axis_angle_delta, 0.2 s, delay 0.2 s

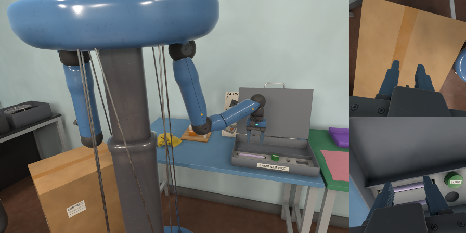R 177 -599 84, 0 -1 -100, -44 -90 1, 54. L 443 335 98, 30 9 -95, -71 -64 -28, 31. Base. Camera -852 -120 647, 94 -5 -35, -7 -100 -6

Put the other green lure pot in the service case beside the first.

right position: 7.5 7.3 -0.1; rotation: 0.13 -0.04 -0.99 2.2
left position: 0.0 0.0 0.0
base: 0.0 0.0 0.0
